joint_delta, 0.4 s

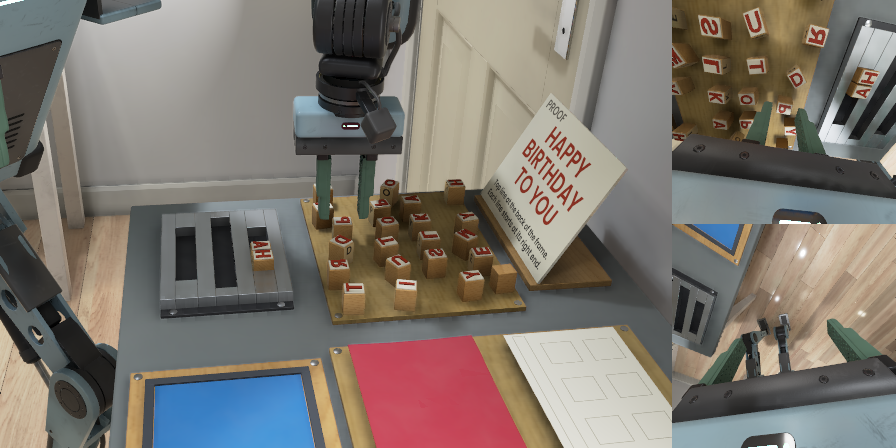R joints 144 49 -86 125 -66 98 -101, 387 -192 194, 0 0 -100, 0 -100 0, 110. L joints 124 43 -92 106 91 -89 15, 507 195 45, 0 0 -100, -74 -67 0, 32. Torso joints 329. Base. Camera 963 -470 493, -50 71 -51, 81 59 4

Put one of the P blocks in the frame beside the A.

L480500493500480516500500 B500500500
